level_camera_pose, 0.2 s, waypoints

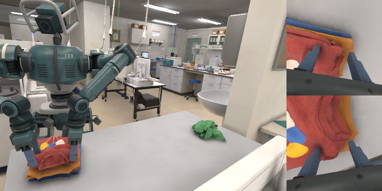R -380 413 513, 15 99 6, 37 0 -93, 59. L -257 416 556, -13 99 -5, 37 0 -93, 59. Base. Camera 1292, 2 27 96, 100 -6 0
R405603378515599506537500407059 L436604389487599495537500407059 B500500500

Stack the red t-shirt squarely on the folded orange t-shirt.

R404598380514599506537500407035 L435599390487599494535499406035 B500501500
